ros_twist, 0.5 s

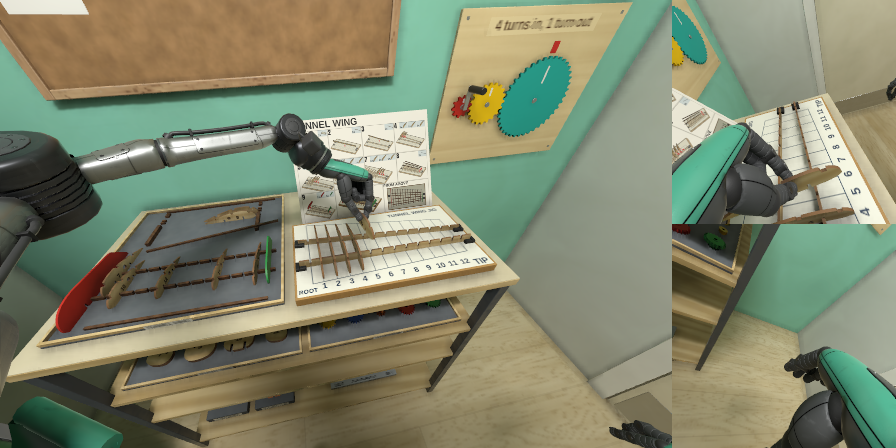R 301 -432 711, 0 0 -100, 100 0 0, 96, tips 15 -12 123, 21 106 124, 4 106 125, -13 107 122, -28 104 102. L 551 86 985, -23 -27 -93, -59 80 -9, 0, tips 15 -41 124, 16 -56 125, 7 -45 65, -10 -42 58, -22 -41 53. Base. Head 15 30. Camera 154 24 1282, 74 23 -63, 26 -96 -4

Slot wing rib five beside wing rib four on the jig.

right_twist: {linear: {x: 0.000, y: 0.000, z: 0.000}, angular: {x: 0.00, y: 0.00, z: 0.00}}
right_gripper: {position: 0.096}
right_thumb: {thumb_x: 0.000, thumb_y: 0.000, thumb_z: 0.000}
right_index: {index_x: 0.000, index_y: 0.000, index_z: 0.000}
right_middle: {middle_x: 0.000, middle_y: 0.000, middle_z: 0.000}
right_ring: {ring_x: 0.000, ring_y: 0.000, ring_z: 0.000}
right_little: {little_x: 0.000, little_y: 0.000, little_z: 0.000}
left_twist: {linear: {x: 0.004, y: -0.025, z: -0.085}, angular: {x: 0.00, y: 0.00, z: -0.12}}
left_gripper: {position: 0.000}
left_thumb: {thumb_x: 0.000, thumb_y: 0.000, thumb_z: 0.000}
left_index: {index_x: 0.000, index_y: 0.000, index_z: 0.000}
left_middle: {middle_x: 0.000, middle_y: 0.000, middle_z: 0.000}
left_ring: {ring_x: 0.000, ring_y: 0.000, ring_z: 0.000}
left_little: {little_x: 0.000, little_y: 0.000, little_z: 0.000}
cmd_vel: {linear: {x: 0.000, y: 0.000}, angular: {z: 0.000}}
head: {pan: 0.00, tilt: 0.00}
